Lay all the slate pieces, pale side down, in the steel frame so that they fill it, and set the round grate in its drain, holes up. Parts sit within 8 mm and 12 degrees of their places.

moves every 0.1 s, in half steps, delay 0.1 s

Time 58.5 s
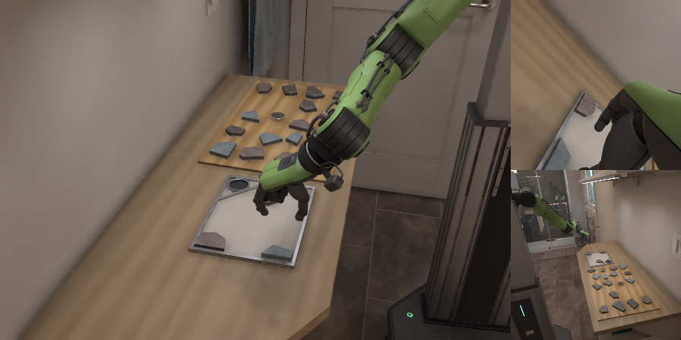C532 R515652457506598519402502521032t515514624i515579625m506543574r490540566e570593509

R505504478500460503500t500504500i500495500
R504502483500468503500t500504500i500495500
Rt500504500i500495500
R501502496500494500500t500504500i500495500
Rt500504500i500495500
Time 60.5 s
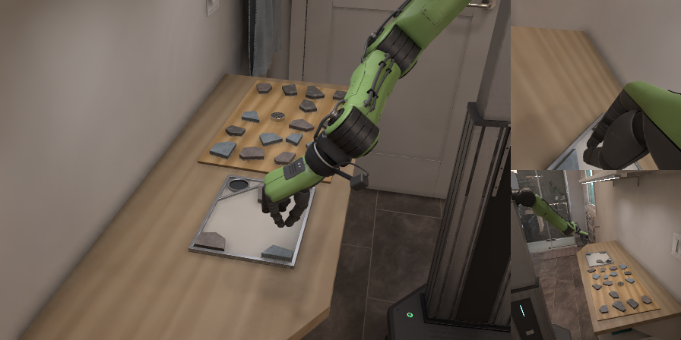C532 R516653452498598521401500489000t515537624i517551625m506543574r490540566e570594513

R500498500500500500500t500505500
Rt500504499i501496499
Rt500505498i501494498m500500498r500500498
R500500500m500500497r500500497
R501510498m500500497e500512500
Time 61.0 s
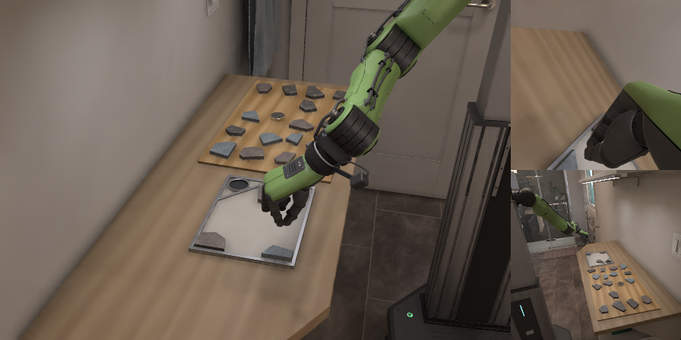C532 R516652452498598521401500489000t515540625i517551625m506543573r490540565e570594513

R501526498m500500497r500500497e500528500
R501542498r500501498e500542500
R500552500m500500498r500501498e501546498
R500558500i501496499e503548497
R500552500e501546498
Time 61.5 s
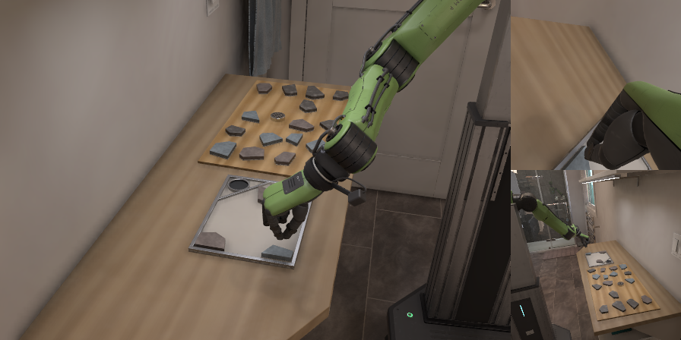C532 R516661452498598521401500489000t515540624i517551625m506543569r490541561e571601513

R501548498e500546500
R501544498e500546500
R500544500t500504498e500546500
R500536500e497544503
R500522500e497530503
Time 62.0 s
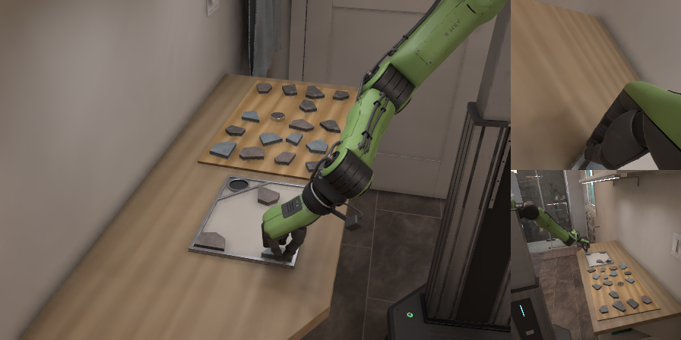C532 R516674452498598521401500489000t515539624i517551625m506543569r490541561e571614513

hold
Ri500497499
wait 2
Ri501497499
R500500503t500504499
R500500506502500501500
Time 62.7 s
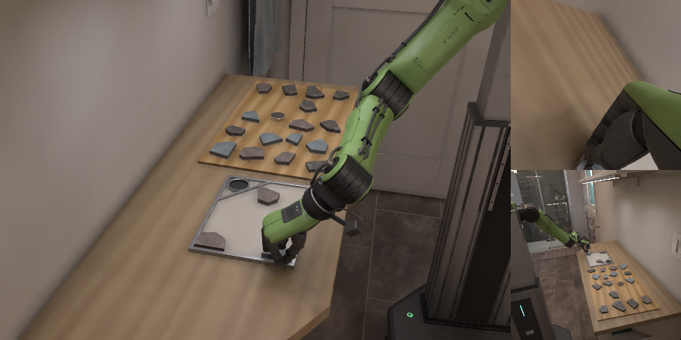C532 R516676452498598521401500489000t515539624i517550625m506543569r490541561e570617513

R501498508
R499500510i500497499
R498500509
hold
R502500501500500500500
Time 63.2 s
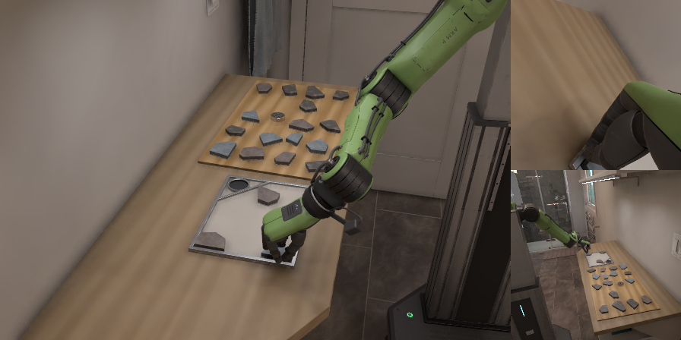C532 R516676454497598522401499489000t515539624i517551625m506543569r490541561e570617515

R501500498i501497499
hold
R500500497
R501500498
hold
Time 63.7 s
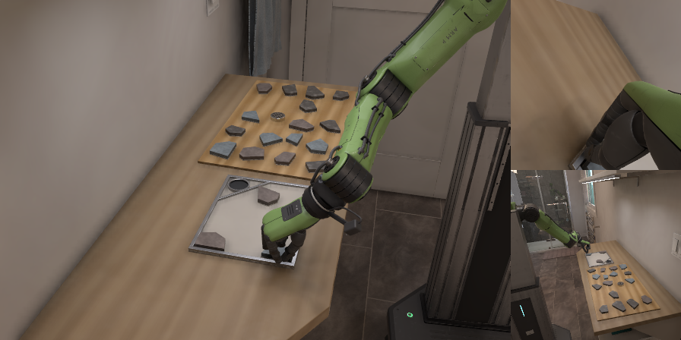C532 R516675454497598521401499489000t515539624i518551625m506543569r490541561e570617515

hold
R500494500
R500482500e500482500
R500466500e500464500
R500456500e500454500
R502462501e500460500
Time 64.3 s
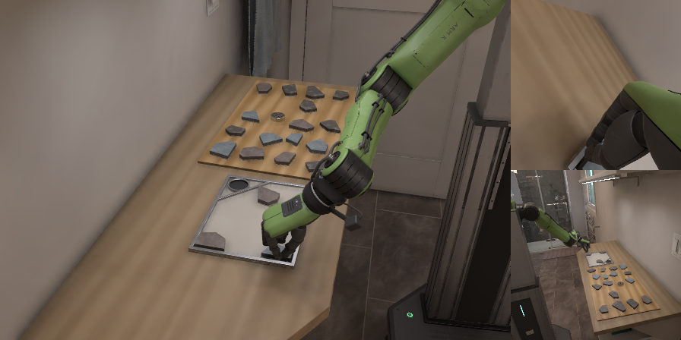C532 R516672453497598522401499489000t515539624i518551625m506543569r490541561e570614515

R502476501e500474500
hold
hold
hold
hold
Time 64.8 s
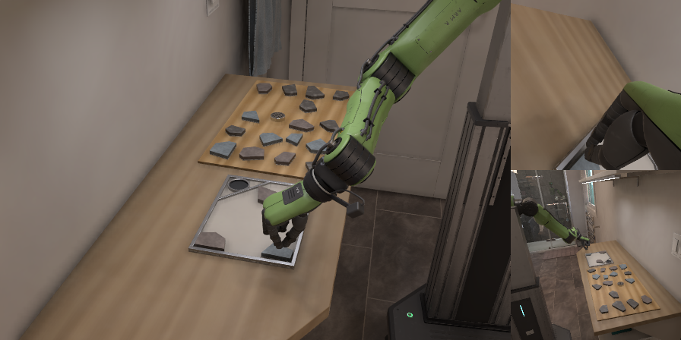C532 R516667454497598522401499489000t515539624i518551625m506543569r490541561e570608515

hold
R500494500
R500480500e500482500
R500464500e500464500
R500452500e500454500
R502452501e500454500
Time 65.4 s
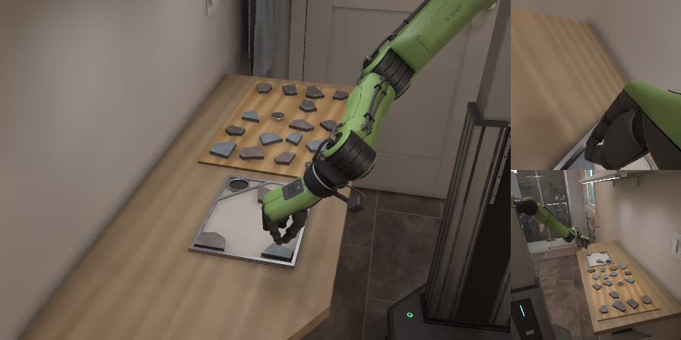C532 R516663453497598522401499489000t515539624i518551625m506543569r490541561e570605515

R500460500e500456500
R500476500e500470500
hold
hold
R500500500
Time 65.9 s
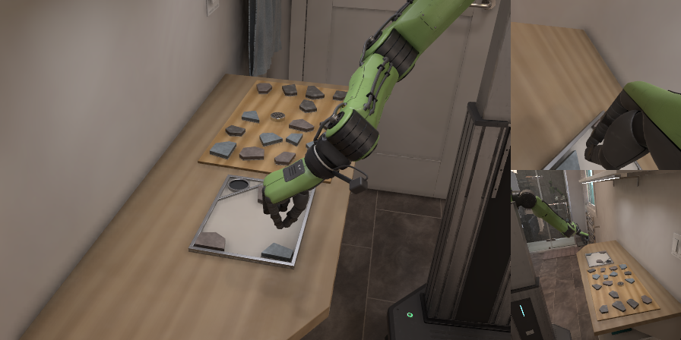C532 R516654454497598521401499489000t515539624i518551625m506543569r490541561e570596515

hold
hold
R503512515498514499500
R504526535498530499500
R507540551500544497500
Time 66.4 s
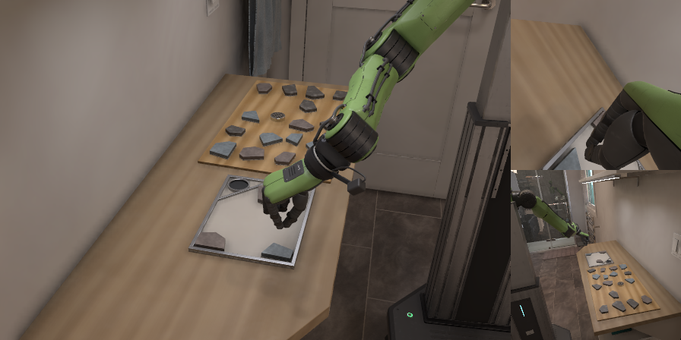C532 R516656456499598521400499495000t515539624i518551625m506543569r490541561e570597515

R510544556500552497500
R511540552500550500500
R509530542500538503500
R506516524502522501500
R504506511
